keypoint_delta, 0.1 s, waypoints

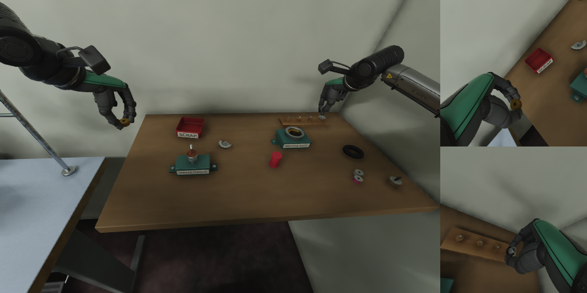R 370 299 530, 0 100 7, 19 -7 98, 6, tips 16 32 124, 16 60 125, 7 45 63, -10 43 56, -22 42 51. L -229 243 347, -1 100 0, -23 0 -97, 16, tips 15 -31 124, 24 -61 125, 7 -62 125, -10 -43 56, -22 -42 51. Base. Camera 1231, 2 68 73, 100 -3 0

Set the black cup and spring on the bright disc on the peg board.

R525502514503500505502500493t500506498i501493498m500500500r500500500l500500500 L500499500504501516497501486t501487496i499507498m500507497r500501500l501500500 B500500500
